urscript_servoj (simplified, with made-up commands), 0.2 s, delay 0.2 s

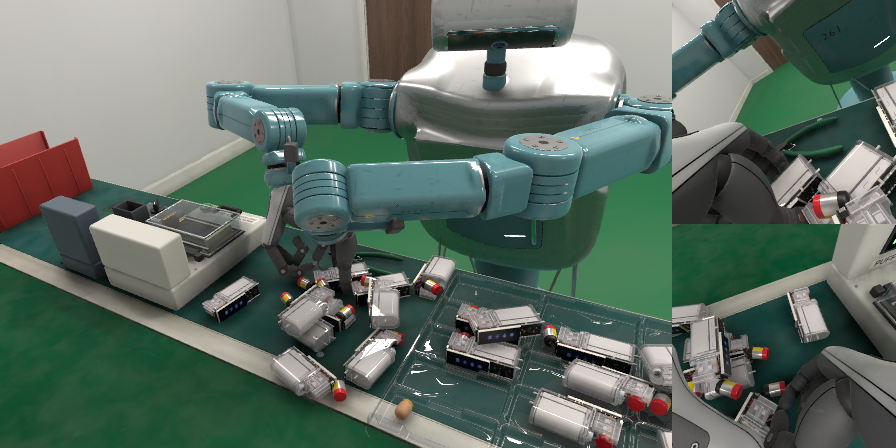R joints 129 60 -91 124 -91 72 -52, 566 -160 24, -3 73 -68, 57 -55 -61, 0, tips 18 35 107, 19 55 108, 7 44 67. L joints 122 -16 -87 36 129 -97 -89, 557 -116 15, -2 2 -100, 83 56 -1, 37, tips 15 -22 124, 21 -75 125, 4 -74 125. Torso joints 15. Camera 1091 241 476, -72 -49 -50, -52 85 -9
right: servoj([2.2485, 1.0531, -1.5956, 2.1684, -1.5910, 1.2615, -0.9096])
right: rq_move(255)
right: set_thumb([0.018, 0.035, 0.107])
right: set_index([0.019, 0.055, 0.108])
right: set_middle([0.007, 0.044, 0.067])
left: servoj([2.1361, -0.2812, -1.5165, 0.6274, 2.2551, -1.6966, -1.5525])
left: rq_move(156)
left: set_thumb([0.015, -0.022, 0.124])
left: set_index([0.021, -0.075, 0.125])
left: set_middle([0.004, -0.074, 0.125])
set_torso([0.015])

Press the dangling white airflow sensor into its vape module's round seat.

right: rq_move(254)
right: set_thumb([0.019, 0.037, 0.106])
right: set_index([0.020, 0.053, 0.107])
left: servoj([2.1362, -0.2812, -1.5162, 0.6274, 2.2548, -1.6966, -1.5538])
left: rq_move(200)
left: set_thumb([0.020, -0.061, 0.108])
left: set_index([0.020, -0.046, 0.116])
left: set_middle([0.004, -0.060, 0.121])
